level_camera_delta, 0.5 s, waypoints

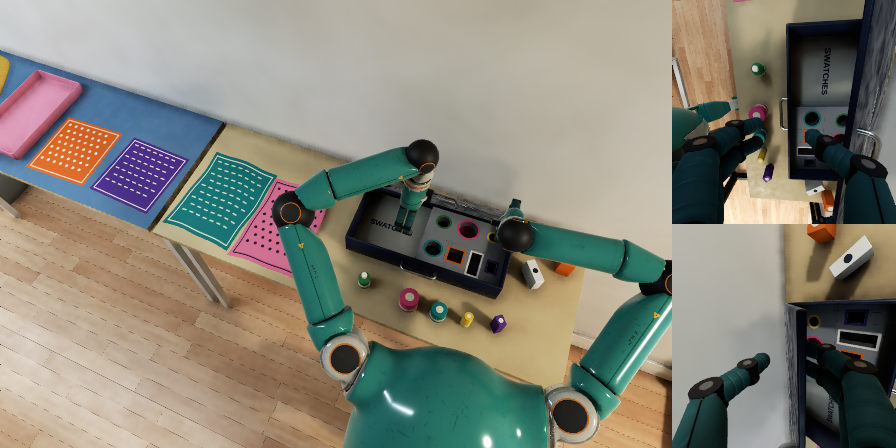R 396 1075 619, 24 77 60, -29 64 -71, 32, tips 0 -24 145, 12 25 147, -12 25 147. L 140 1043 612, -3 100 -6, 45 7 89, 45, tips 0 32 146, 12 -31 146, -12 -31 146. Base. Camera 1329, -4 87 50, 100 4 0

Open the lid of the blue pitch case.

R530460580495500502496t500500500i500496499m500496499 L420550460507511497501t500499499i500500500m500500500 B500500500
